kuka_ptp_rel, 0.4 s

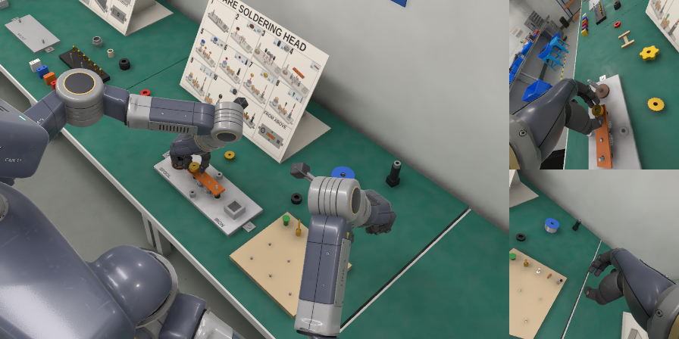R joints 75 76 -60 104 60 -91 31, 478 -395 192, 0 0 -100, 97 -26 0, 30, tips 15 24 124, 24 69 125, 6 69 125, -10 40 66, -22 39 59. L joints -6 89 -102 51 77 -112 148, 538 54 57, 0 0 -100, 6 -100 0, 25, tips 15 -26 124, 24 -67 125, 6 -66 125, -10 -40 66, -21 -39 60. Torso joints 502. Base. Camera -175 -587 1097, 56 37 -74, 54 -84 0

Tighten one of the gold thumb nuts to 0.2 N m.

R: GRIP(30.3)
L: PTP_REL {A1 -0.05, A2 -0.01, A3 -0.01, A4 -0.07, A5 0.00, A6 0.00, A7 -0.02}
L: GRIP(4.7)
L: SET_thumb({thumb_x 1.6, thumb_y -15.4, thumb_z -4.7})
L: SET_index({index_x -1.1, index_y 7.8, index_z -2.0})
L: SET_middle({middle_x -0.5, middle_y 8.1, middle_z -2.9})
L: SET_ring({ring_x 0.0, ring_y 0.1, ring_z -1.6})
L: SET_little({little_x -0.2, little_y 0.0, little_z -2.0})
